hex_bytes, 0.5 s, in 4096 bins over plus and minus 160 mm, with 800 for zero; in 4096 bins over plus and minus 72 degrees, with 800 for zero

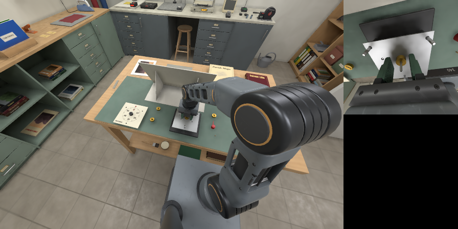R 87 541 361, 1 100 0, 97 -1 -24, 38. Camera 630, 0 83 56, 100 0 0

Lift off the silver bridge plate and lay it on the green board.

7F680A85A800800800FEC
